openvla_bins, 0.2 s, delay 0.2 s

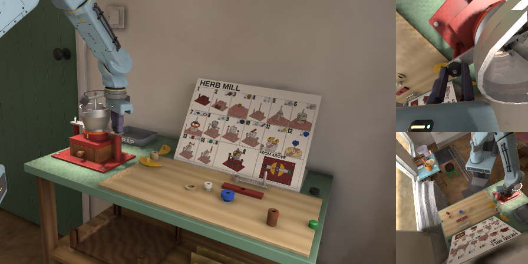R -261 -21 1016, -8 95 30, -65 -28 71, 25. Base. Camera 429, 7 -95 -30

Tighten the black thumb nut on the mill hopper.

128 128 128 128 129 129 1 128 128 128
